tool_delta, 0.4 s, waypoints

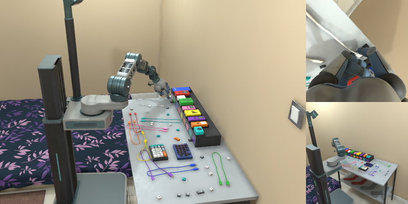R 131 1074 2177, 54 84 10, 82 -55 17, 0, tips 0 21 128, 14 0 161, 0 -19 96, -15 0 161. Base. Camera 1115, 1 46 89, 100 -2 0

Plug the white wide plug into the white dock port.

R500506500512501500500t500506493i482500490m500495502r519500490 B500500500
